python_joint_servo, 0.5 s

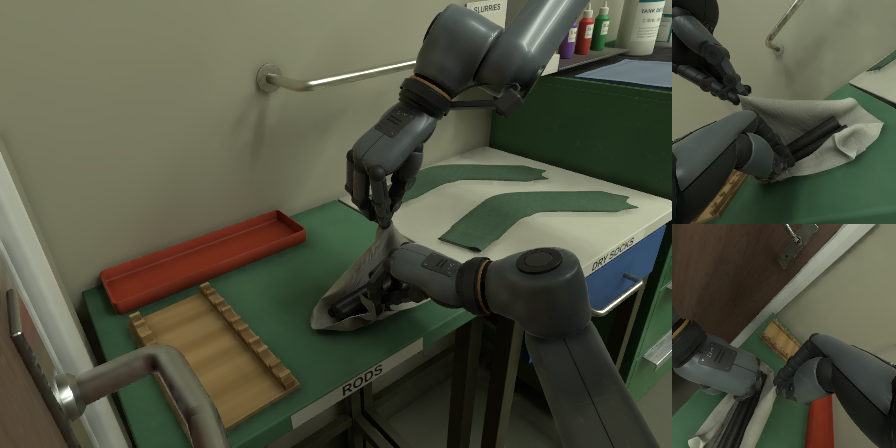R joints 104 47 -110 121 65 -23 29, 476 86 147, 16 -3 -99, 16 99 0, 0, tips 15 43 123, 24 50 125, 6 48 125, -13 48 121. L joints -10 25 -51 112 -62 -62 84, 463 89 24, 55 10 -83, -82 -14 -56, 0, tips 13 -48 122, 23 -43 122, 6 -55 127, -13 -48 121. Torso joints 626. Camera 125 480 425, 66 -58 -48, -69 -72 -7
right.servo_j([1.823, 0.823, -1.912, 2.104, 1.130, -0.393, 0.498])
right.gripper.move(0.000)
right.move_thumb(0.015, 0.043, 0.123)
right.move_index(0.024, 0.050, 0.125)
right.move_middle(0.006, 0.048, 0.125)
right.move_ring(-0.013, 0.048, 0.121)
left.servo_j([-0.167, 0.438, -0.892, 1.955, -1.090, -1.083, 1.458])
left.gripper.move(0.000)
left.move_thumb(0.013, -0.048, 0.122)
left.move_index(0.023, -0.043, 0.122)
left.move_middle(0.006, -0.055, 0.127)
left.move_ring(-0.013, -0.048, 0.121)
torso.move(0.626)

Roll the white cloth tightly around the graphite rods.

right.servo_j([1.910, 0.769, -1.967, 1.990, 1.396, -0.313, 0.295])
right.move_thumb(0.023, 0.077, 0.104)
right.move_index(0.022, 0.027, 0.113)
right.move_middle(0.006, 0.037, 0.119)
right.move_ring(-0.013, 0.047, 0.121)
left.servo_j([-0.172, 0.440, -0.893, 1.974, -1.087, -1.090, 1.444])
left.move_thumb(0.022, -0.078, 0.104)
left.move_index(0.022, -0.028, 0.114)
left.move_middle(0.006, -0.038, 0.118)
torso.move(0.625)
